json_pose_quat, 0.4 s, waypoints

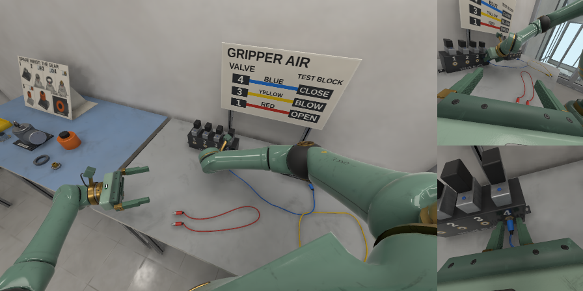R 567 -248 54, 55 -51 -66, -68 -74 0, 27. L 472 83 149, -9 -99 -7, -100 9 0, 110. Base. Camera 100 -29 653, 64 -25 -72, -37 -93 0
{"right": {"position": [0.567, -0.248, 0.054], "rotation": [0.152, 0.848, -0.329, 0.386], "gripper": 0.027}, "left": {"position": [0.472, 0.083, 0.149], "rotation": [0.504, 0.492, -0.541, 0.459], "gripper": 0.110}, "base": [0.000, 0.000, 0.000]}

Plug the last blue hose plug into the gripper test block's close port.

{"right": {"position": [0.561, -0.245, 0.061]}, "left": {"position": [0.471, 0.083, 0.149]}}
